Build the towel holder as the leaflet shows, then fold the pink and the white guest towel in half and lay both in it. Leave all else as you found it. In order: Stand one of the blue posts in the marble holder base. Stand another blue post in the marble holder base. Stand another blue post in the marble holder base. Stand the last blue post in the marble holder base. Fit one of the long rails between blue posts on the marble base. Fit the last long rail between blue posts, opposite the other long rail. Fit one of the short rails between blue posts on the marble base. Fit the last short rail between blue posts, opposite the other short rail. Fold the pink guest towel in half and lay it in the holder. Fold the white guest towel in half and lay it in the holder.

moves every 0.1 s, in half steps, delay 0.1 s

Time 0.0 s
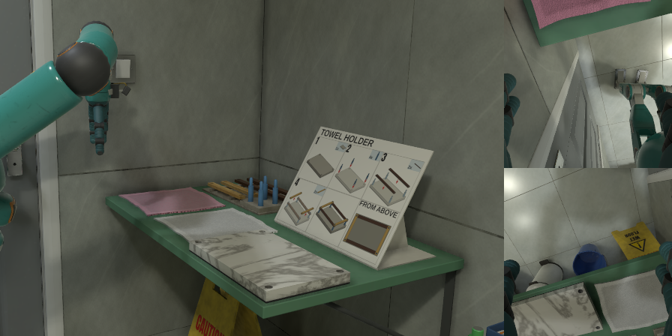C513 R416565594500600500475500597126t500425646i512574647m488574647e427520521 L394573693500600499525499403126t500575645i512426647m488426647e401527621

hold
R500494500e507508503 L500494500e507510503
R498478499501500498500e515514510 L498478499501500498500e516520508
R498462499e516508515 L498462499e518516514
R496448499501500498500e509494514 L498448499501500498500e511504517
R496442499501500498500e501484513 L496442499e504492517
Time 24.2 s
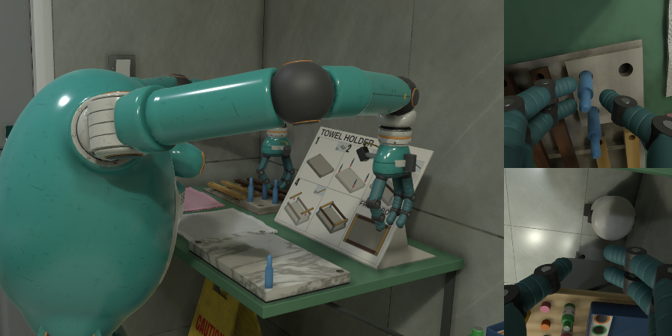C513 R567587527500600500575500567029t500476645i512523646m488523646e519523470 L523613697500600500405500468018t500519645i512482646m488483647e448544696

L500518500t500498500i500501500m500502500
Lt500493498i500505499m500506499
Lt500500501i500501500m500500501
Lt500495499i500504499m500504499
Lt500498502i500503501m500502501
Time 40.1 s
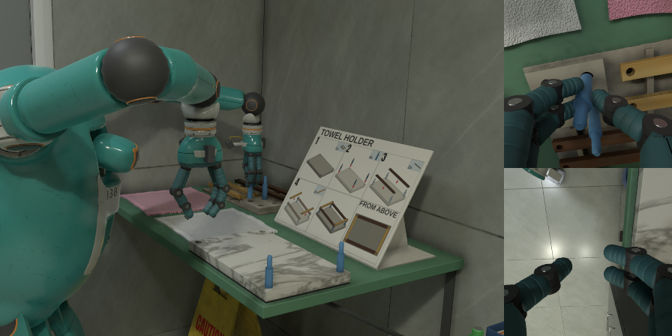C513 R477587537500600500584500554029t500476645i512523646m488523646e460517465 L503607699500600500470500595005t500511644i512488646m488489646e429541707

L480478428500516500500t500495498m500503499
L476494413500520502500e496488501
L472502402500522502500e502492498
L471502398498522502500e509498495
L471500394498524500500
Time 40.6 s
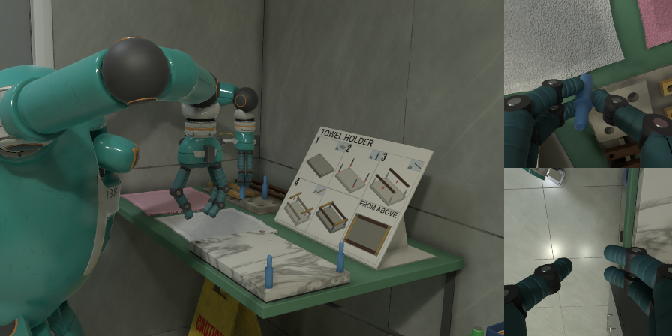C513 R477587537500600500584500554029t500476645i512523646m488523646e460517465 L497604676500600500488500599005t500511645i512488646m488489646e428538707

L471502396500524502500
L471502394500524502500
L473502396498522500500
L471502396498522500500
L469502395500522502500
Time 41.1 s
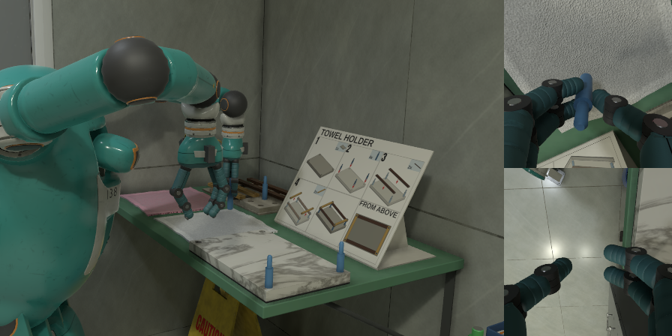C513 R477587537500600500584500554029t500476645i512523646m488523646e460517465 L488605647500600500510500599005t500511645i512488646m488489646e437542702

L471502396500524502500e555514463
L471500394498524500500e558512455
L471500394498524500500
L471502396500522502500
L473502398500522502500
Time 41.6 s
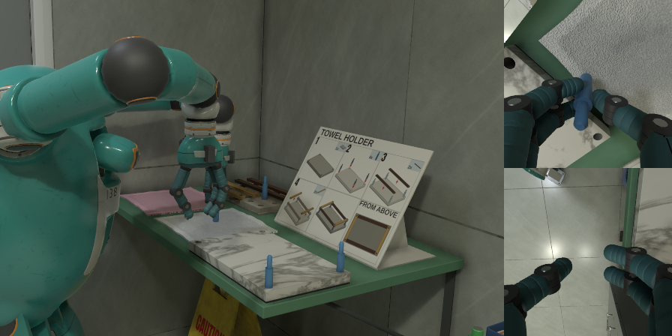C513 R477587537500600500584500554029t500476645i512523646m488523646e460517465 L480605619500600500531500595005t500511645i512488646m488489646e453547689

L472502402498522500500
L477500419498518500500
L484500440500514500500
L491500468
hold
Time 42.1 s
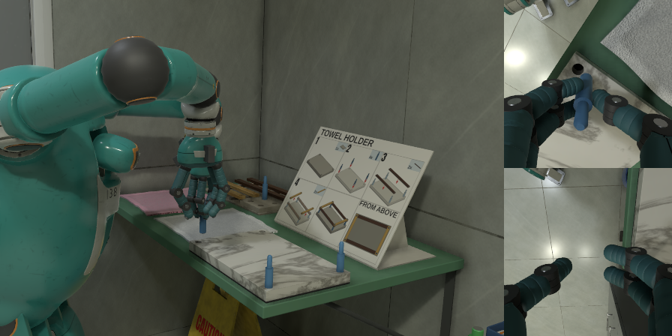C513 R477587537500600500584500554029t500476645i512523646m488523646e460517465 L475605600500600500545500589005t500511645i512488646m488489646e464550674

hold
hold
L494516497498500502500
L489530496
L490532496
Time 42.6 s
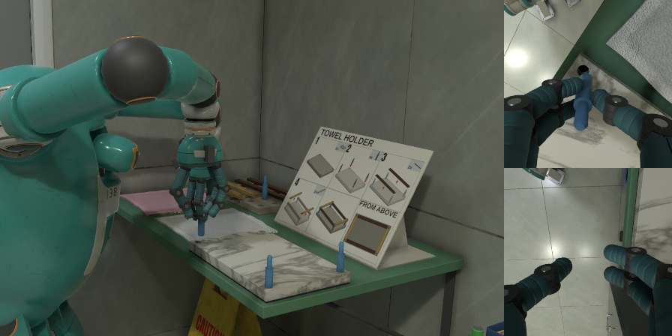C513 R477587537500600500584500554029t500476645i512523646m488523646e460517465 L474609600499600499545501589005t500511645i512488646m488489646e464552675

L496524499
L500522500
L500522500
L500514500
hold
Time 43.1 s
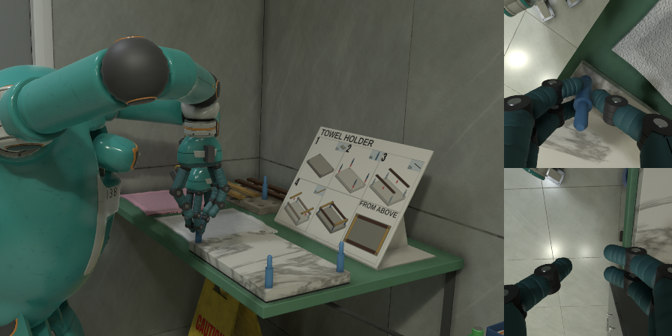C513 R477587537500600500584500554029t500476645i512523646m488523646e460517465 L473614599499600499545501589005t500511645i512488646m488489646e463556674

hold
L500510500
L500516500t500496498i500504499m500503499
L500512500t500499500i500501500m500501500
Lt500501500i500499500m500499500
